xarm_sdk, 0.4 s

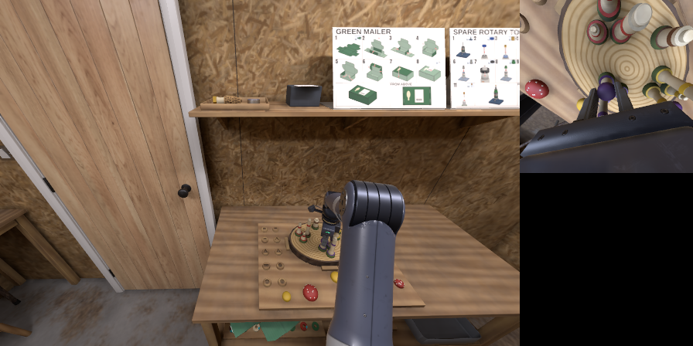R 562 -148 112, -1 0 -100, 91 -42 -1, 32. Base. Camera 32 152 760, 87 -1 -49, -1 -100 0
arm.set_servo_cartesian([561.6, -147.9, 112.0, -179.6, 0.2, 65.4])
arm.set_gripper_position(246)
base.move(0.0, 0.0, 0.0)

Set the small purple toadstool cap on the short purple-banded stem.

arm.set_servo_cartesian([561.9, -147.5, 107.7, -179.6, 0.2, 65.4])
arm.set_gripper_position(0)
base.move(-0.2, 0.2, 0.0)
